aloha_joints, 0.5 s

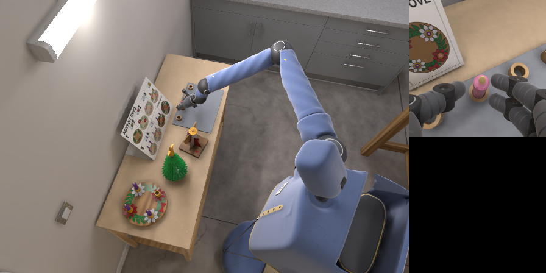R joints 95 52 -121 97 -41 -32 -128, 917 -433 82, 58 -14 -80, -23 -97 0, 32, tips 0 -28 176, 15 27 178, -15 26 178. Torso joints 818. Base. Camera 244 424 1576, 25 -42 -87, -85 -52 1
[1.653, 0.903, -2.117, 1.702, -0.715, -0.550, -2.234, 0.21, 0.000, -0.028, 0.176, 0.015, 0.027, 0.178, -0.015, 0.026, 0.178, 0.818, 0.000, 0.000, 0.000]

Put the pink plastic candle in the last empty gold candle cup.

[1.645, 0.899, -2.118, 1.689, -0.700, -0.548, -2.244, 0.17, 0.000, -0.025, 0.176, 0.015, 0.022, 0.178, -0.015, 0.023, 0.178, 0.818, 0.000, 0.000, 0.000]
